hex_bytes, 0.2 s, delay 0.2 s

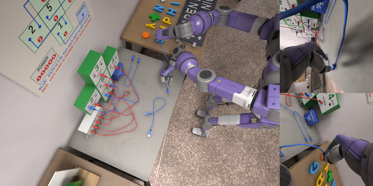R 124 865 695, 0 87 50, -100 0 0, 1, tips 14 36 124, 16 60 125, 6 45 62, -10 43 55. L 177 1048 462, 18 70 -69, 96 2 27, 13, tips 15 -27 125, 15 -66 126, 7 -44 74, -10 -41 66. Base. Camera 1094, -1 93 36, 100 1 0

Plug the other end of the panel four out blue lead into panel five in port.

800800800800800800FFF80080080080080080080080080080080080081A7FA8F1800800800DD1800800800800800800800800800800800800800800800
